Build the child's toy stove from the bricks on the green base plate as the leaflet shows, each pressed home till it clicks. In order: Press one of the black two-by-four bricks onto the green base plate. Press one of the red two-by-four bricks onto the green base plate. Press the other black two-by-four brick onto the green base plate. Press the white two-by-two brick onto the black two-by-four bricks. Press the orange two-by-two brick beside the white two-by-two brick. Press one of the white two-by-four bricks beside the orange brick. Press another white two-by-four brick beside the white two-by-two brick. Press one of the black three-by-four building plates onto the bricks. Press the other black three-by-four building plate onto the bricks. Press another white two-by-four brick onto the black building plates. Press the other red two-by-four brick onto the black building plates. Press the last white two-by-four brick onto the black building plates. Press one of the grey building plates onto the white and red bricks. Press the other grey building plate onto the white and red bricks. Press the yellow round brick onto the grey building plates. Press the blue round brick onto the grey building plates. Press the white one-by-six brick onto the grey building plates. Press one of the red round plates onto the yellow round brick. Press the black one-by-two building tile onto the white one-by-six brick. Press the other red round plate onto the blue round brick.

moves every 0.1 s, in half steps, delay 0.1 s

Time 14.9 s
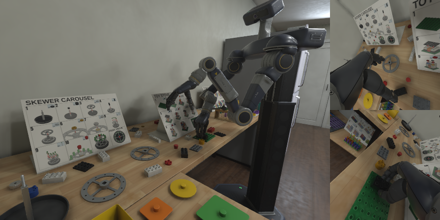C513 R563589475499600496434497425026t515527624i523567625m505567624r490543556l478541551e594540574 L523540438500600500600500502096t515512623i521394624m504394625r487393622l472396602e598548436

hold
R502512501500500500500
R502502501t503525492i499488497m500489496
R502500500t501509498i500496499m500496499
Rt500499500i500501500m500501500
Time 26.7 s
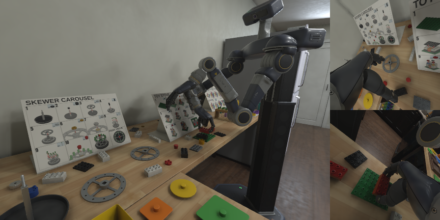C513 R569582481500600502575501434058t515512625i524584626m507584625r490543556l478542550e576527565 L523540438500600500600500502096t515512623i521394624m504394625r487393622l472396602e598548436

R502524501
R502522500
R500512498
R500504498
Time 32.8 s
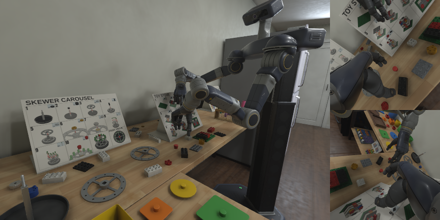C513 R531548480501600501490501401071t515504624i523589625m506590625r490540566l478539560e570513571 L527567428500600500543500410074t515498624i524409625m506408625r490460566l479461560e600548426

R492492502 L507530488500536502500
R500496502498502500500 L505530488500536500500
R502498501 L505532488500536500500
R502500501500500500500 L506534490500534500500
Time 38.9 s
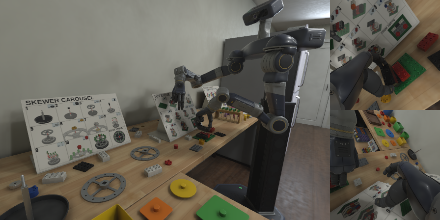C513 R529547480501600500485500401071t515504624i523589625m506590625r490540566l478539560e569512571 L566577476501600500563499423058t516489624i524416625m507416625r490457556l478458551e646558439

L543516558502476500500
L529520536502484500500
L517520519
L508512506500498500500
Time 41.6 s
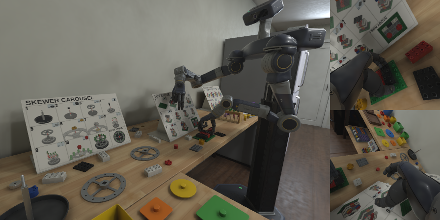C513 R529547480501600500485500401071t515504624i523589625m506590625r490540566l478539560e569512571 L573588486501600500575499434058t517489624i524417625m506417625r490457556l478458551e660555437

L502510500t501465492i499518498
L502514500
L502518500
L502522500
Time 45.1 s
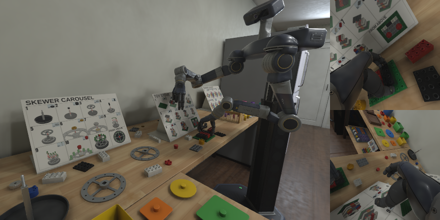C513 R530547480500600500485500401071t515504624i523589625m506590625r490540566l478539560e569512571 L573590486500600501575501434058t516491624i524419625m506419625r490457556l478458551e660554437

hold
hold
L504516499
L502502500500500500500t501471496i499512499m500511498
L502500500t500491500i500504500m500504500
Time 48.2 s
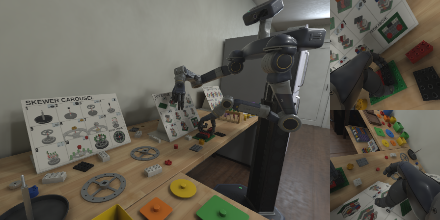C513 R529547480500600500485500401071t515504624i523589625m506590625r490540566l478539560e569512571 L573588486499600500575501434058t515489624i524417625m506416625r490460563l479461556e660554436

R500500500 L502530500r500500497l500500498
L502528500
Lm499516497r500499497l500499498
hold
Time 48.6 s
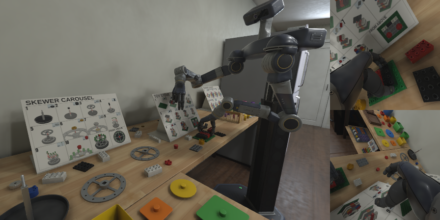C513 R529547480500600500485500401071t515504624i523589625m506590625r490540566l478539560e569512571 L573590486499600501575501434058t515491624i524418625m507418624r491460559l479460553e660554436

hold
L504510499r499499499l500499499
L502502500500500500500t502472496i499512499m500512499
L502500500t500491500i500504500m500504500r500500499
Lt500501500i500499500m500499500r501501501l500501501
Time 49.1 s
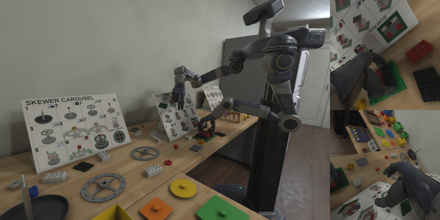C513 R529547480501600500485500401071t515504624i523589625m506590625r490540566l478539560e569512571 L573589486499600500575501434058t515491624i524418625m506418624r490459557l478459552e660554436

Lt500502500i500498500m500498500
Lt500503500i500497500m500497500
Lt500504500i500496500m500496500
L502500500t500504500i500495500m500495500r500501502l501501502
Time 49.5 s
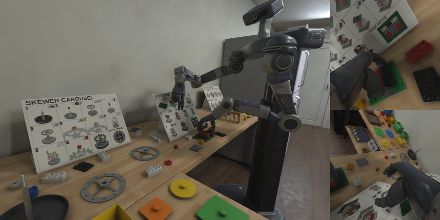C513 R529547480501600500485500401071t515504624i523589625m506590625r490540566l478539560e569512571 L573589486499600501575501434063t515493624i524415625m506415625r491460558l478460553e661554436

Lt500502500m500497500r499499504l501502503
R502498500 L502498500r499499505l500501505
R502488501 L502484500r499500504l500500504
R503478505 L500470500t500496500i500504500m500504501r500500505l500499504
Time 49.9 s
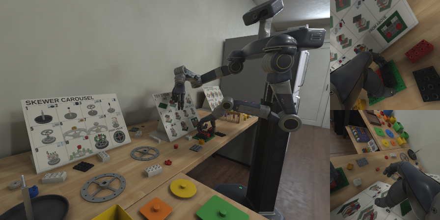C513 R529547480501600500485500401071t515504624i523589625m506590625r490540566l478539560e569512571 L573589486499600501575501434071t515497625i524411625m506411625r490459562l479462556e661554436

R502470518 L495462497t500488500i500512500m500512501
R503466530 L486458493m500512500r500500502
R503464536 L468464485500502500500t500489500i500506500m500505500
R504466540 L451474477t500497500i500504500m500504500
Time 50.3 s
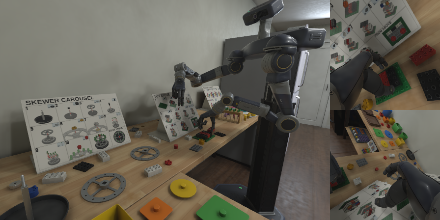C513 R529540484500600500485500401071t515504624i523589625m506590625r490540566l478539560e570510573 L571582486499600501575501434052t515488625i524420626m506421626r490459566l479461560e657555437

R504472532e506484523 L435486468500504498500t500498500i500503500
R503480520 L423492463i500502500m500502500
R502490510 L418498460500504500500t500491499i499505500m500505499r500500498l500500498
L423506461500504500500t500497500i500502500m500502500r500500499l500501500
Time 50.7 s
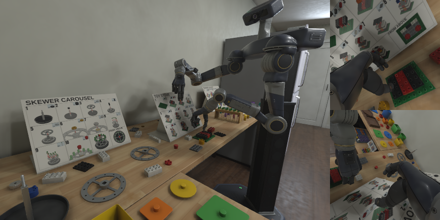C513 R530534491500600500485500401071t515504624i523589625m506590625r490540566l478539560e571507578 L557578479500600500574500432045t515483625i524424626m506424626r490460566l479461560e642558438

L437514468500504500500t499500500i500500499m500499500r500500501
L453520476t500503500i500498500m500498500r500500501l500500501
R504500499500500502500 L474524486
L490524494498500500500
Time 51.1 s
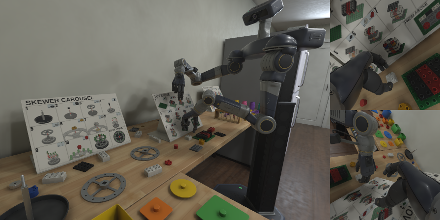C513 R530534491501600500485500401071t515504624i523589625m506590625r490540566l478539560e571507579 L542581472500600500572500430041t515481624i524425625m506425625r490460566l478461560e629558438

L500514498
L502504501
hold
hold
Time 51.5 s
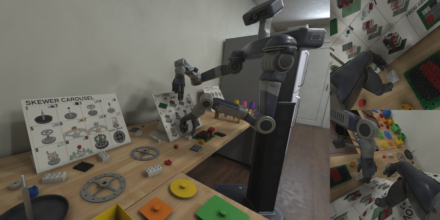C513 R530534491500600500485500401071t515504624i523589625m506590625r490540566l478539560e571507579 L541584471500600500572499430042t515481624i523425626m506425625r490460566l478461560e629558438

L502504500
L501510498500500502500
L501518498
L502522500
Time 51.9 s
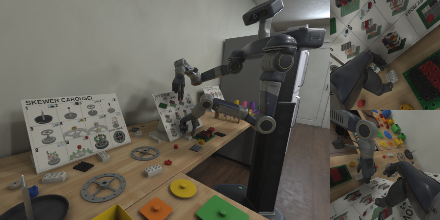C513 R530534491500600500485500401071t515504624i523589625m506590625r490540566l478539560e571507579 L541586471500600500572500430042t515481624i523425626m506425625r490460566l478461560e630558438

L502518500
L502514500
L502508500
hold
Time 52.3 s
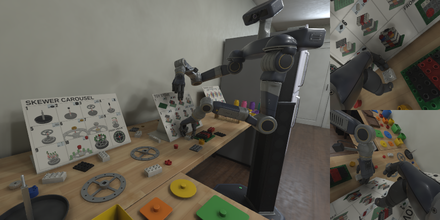C513 R530534491500600500485500401071t515504624i523589625m506590625r490540566l478539560e571507579 L541590471500600500572500430042t515481624i523425626m506425625r490460566l478461560e631558438

hold
Lt500495500i500505500m500505500
L502500501
Lt500495500i500505500m500505500
Lt500496500i500506500m500505500
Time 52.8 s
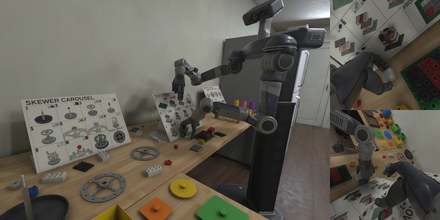C513 R530534491500600500485500401071t515504624i523589625m506590625r490540566l478539560e571507579 L541590471500600500572500430035t515478624i523428626m506429625r490460566l478461560e631558438

Lt500497500i500505500m500505500
Lt500501500i500506500m500505500
Lt500494499i500503499m500502499
Lt501480495i499508497m500507497r500500497l501500498
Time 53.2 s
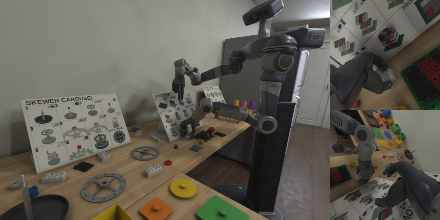C513 R530534491500600500485500401071t515504624i523589625m506590625r490540566l478539560e571507579 L541590471500600500572500430029t515477625i524433626m506433626r490460566l478461560e631558438

Lt503468489i498512496m499511495
Lt504468488i498514495m499513494r500500497l501499497
Lt504468488i498516495m499515494r500500497
Li498517495r500500497l501500498
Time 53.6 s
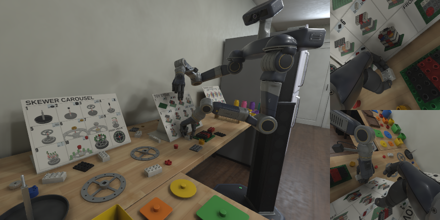C513 R530534491500600500485500401071t515504624i523589625m506590625r490540566l478539560e571507579 L541591471500600500572500430026t515474624i523433625m506433625r490460563l479461557e631558438

Lr500500497l500500498
Lr500500497l500500498
hold
L502490500r500499497l500499498
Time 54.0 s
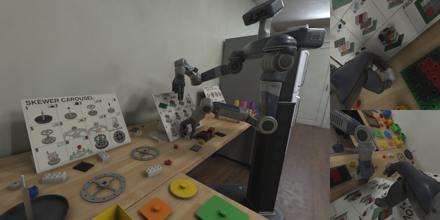C513 R530534491500600500485500401071t515504624i523589625m506590625r490540566l478539560e571507579 L541591471500600500572500430026t515474624i523433625m506433625r490460560l479460555e631558438

L502474500
L507462502
L516454506r500499499l500499498
L532454515
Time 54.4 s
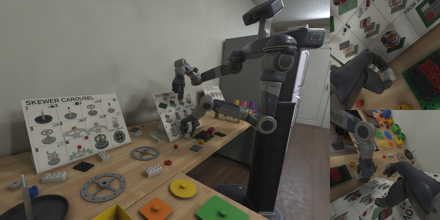C513 R530534491500600500485500401071t515504624i523589625m506590625r490540566l478539560e571507579 L541586471500600500572500430026t515474624i523433625m506433625r490459557l478459553e630558438

L553462522502498500500
L567474531502496500500r499499499
L576484535502496500500
L572494534
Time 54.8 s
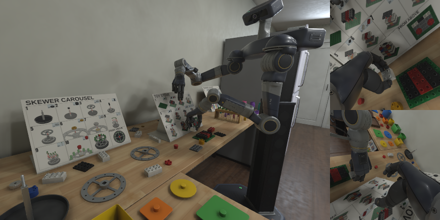C513 R530534491500600500485500401071t515504624i523589625m506590625r490540566l478539560e571507579 L552577476500600501573501431026t515474624i523433625m506433625r490458557l478458551e637558438

L557506525502498500500
L537518516
L518524508
L509520504
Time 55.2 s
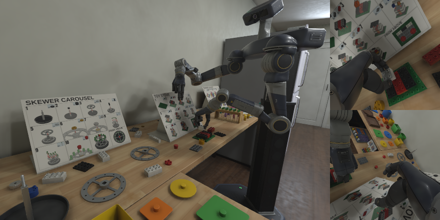C513 R530534492500600500485500401071t515504624i523589625m506590625r490540566l478539560e571507579 L564579482500600502574502433026t515474624i523433625m506433625r490458556l478458551e649557438

L504510501
hold
hold
hold
hold
